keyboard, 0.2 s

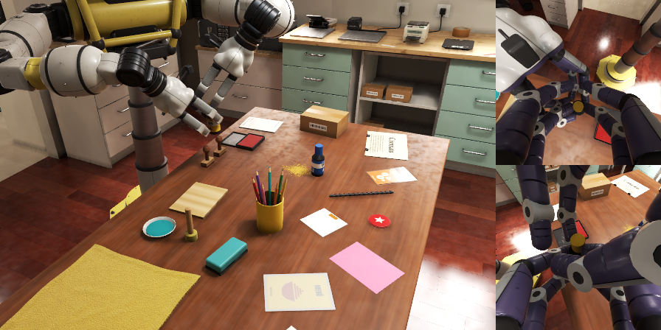R -160 591 1319, 53 73 43, 62 0 -78, 35, tips 29 -29 235, 29 31 235, -29 11 229, -29 -12 229. L -156 512 1336, -57 81 10, 17 0 98, 17, tips 30 21 234, 29 -21 234, -29 -22 235, -29 23 235. Camera 739, -2 50 87, 100 3 0

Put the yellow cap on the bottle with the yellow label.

R> x15 L> d1 e2 ring 0 -1 0
